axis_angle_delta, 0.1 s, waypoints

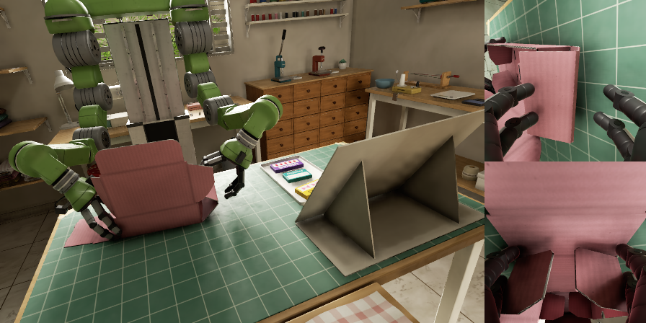R 496 -122 24, 3 57 -82, -100 5 0, 111, tips 19 -60 147, 18 66 147, -18 78 145, -18 -81 143. L 507 152 70, -4 -66 -75, 4 75 -66, 79, tips 18 52 147, 18 -43 145, -18 -40 142, -18 44 146. Base. Camera 1206 88 453, -89 19 -41, 25 96 -9

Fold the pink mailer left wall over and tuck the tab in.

right position: -0.2 0.1 -0.8; rotation: 0.39 0.87 0.31 0.5; gripper: 9.6; thumb: 0.0 1.2 0.2; index: 0.0 -1.1 0.3; middle: 0.0 -0.5 0.2; ring: 0.0 0.2 0.1
left position: 0.1 -0.2 -0.1; rotation: 0.01 0.99 0.14 0.1; gripper: 6.0; thumb: 0.0 -0.9 -0.2; index: 0.0 1.2 -1.4; middle: 0.0 1.1 -1.2; ring: 0.0 -1.2 -1.5
base: 0.0 0.0 0.0
